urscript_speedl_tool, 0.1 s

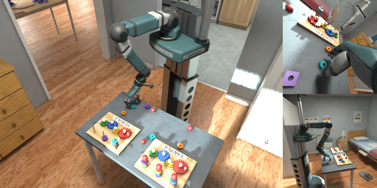R -74 970 981, 0 100 0, -82 0 -58, 52, tips 15 13 124, 21 80 126, 4 80 126. Base. Camera 1020, -1 67 74, 100 2 0

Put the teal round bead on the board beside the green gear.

speedl(in_tool([0.002, -0.001, 0.077, 0.00, 0.00, 0.00]), a=5)
rq_move(139)
set_thumb([0.000, 0.000, 0.000])
set_index([0.000, -0.021, 0.000])
set_middle([0.000, -0.026, 0.000])
set_base([0.000, 0.000, 0.00])
